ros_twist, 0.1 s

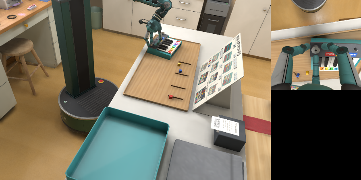R 421 204 858, 0 1 -100, 24 97 1, 38, tips 0 -28 152, 24 14 152, -23 14 152. Base. Camera 1171 -878 1575, -47 60 -65, 75 66 7

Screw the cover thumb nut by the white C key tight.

twist: {linear: {x: 0.003, y: 0.000, z: 0.002}, angular: {x: 0.02, y: -0.02, z: 2.11}}
gripper: {position: 0.038}
thumb: {thumb_x: 0.000, thumb_y: 0.000, thumb_z: 0.000}
index: {index_x: 0.000, index_y: 0.000, index_z: 0.000}
middle: {middle_x: 0.000, middle_y: 0.000, middle_z: 0.000}
cmd_vel: {linear: {x: 0.000, y: 0.000}, angular: {z: 0.00}}
